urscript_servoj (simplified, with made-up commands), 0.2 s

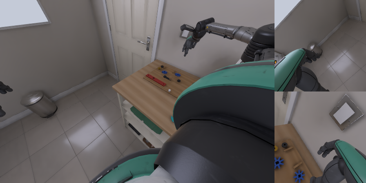R joints -16 99 7 59 -92 52 -151, 410 -767 221, 2 2 -100, 61 -80 -1, 61, tips 15 9 124, 24 85 126, 6 85 125, -10 40 66, -21 39 60. L joints 53 41 -30 118 45 -104 42, 485 189 279, 0 0 -100, -100 0 0, 96, tips 15 12 123, 21 -106 124, 4 -106 125, -13 -107 122, -28 -104 102. Torso joints 352. Base. Head -37 46. Camera 77 -49 528, 53 -42 -74, -60 -80 2
right: servoj([-0.2806, 1.7342, 0.1269, 1.0212, -1.6126, 0.9023, -2.6319])
right: rq_move(93)
right: set_thumb([0.015, 0.009, 0.124])
right: set_index([0.024, 0.085, 0.126])
right: set_middle([0.006, 0.085, 0.125])
right: set_ring([-0.010, 0.040, 0.066])
right: set_little([-0.021, 0.039, 0.060])
left: servoj([0.9291, 0.7232, -0.5256, 2.0605, 0.7771, -1.8200, 0.7266])
left: rq_move(0)
left: set_thumb([0.015, 0.012, 0.123])
left: set_index([0.021, -0.106, 0.124])
left: set_middle([0.004, -0.106, 0.125])
left: set_ring([-0.013, -0.107, 0.122])
left: set_little([-0.028, -0.104, 0.102])
set_torso([0.352])
set_base([0.000, 0.000, 0.0000])
set_head([-0.6471, 0.8019])

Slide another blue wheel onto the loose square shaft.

right: servoj([-0.1293, 1.5351, 0.2482, 1.0582, -1.8791, 1.0351, -2.7064])
right: set_thumb([0.015, 0.008, 0.124])
left: servoj([0.9316, 0.7224, -0.5259, 2.0611, 0.7769, -1.8225, 0.7270])
set_base([0.000, 0.000, 0.0003])
set_head([-0.6486, 0.7996])
